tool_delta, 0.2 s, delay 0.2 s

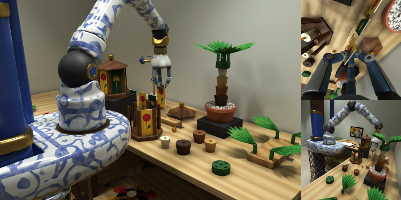R 44 314 1261, 1 100 0, 75 -1 66, 0, tips 0 -10 146, 5 4 146, -6 4 146. Base. Camera 1247, -1 29 96, 100 2 0

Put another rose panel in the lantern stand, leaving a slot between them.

R494442429500504539508t500516491i481488486m518489487 B500500500
